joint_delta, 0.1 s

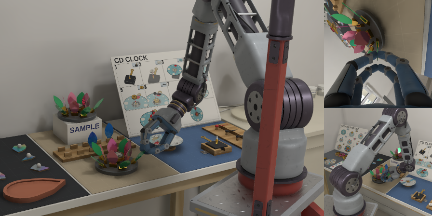R joints 32 48 116 56 59 48, 698 -64 886, 10 77 -63, -57 -48 -67, 0, tips 18 -6 146, 18 5 146, -18 5 145, -18 -6 146. Torso joints 459. Base. Camera -248 1167 1516, 56 -77 -30, -80 -60 4

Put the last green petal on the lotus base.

R501501500499500499500t500499500i500501500m500501500r500499500
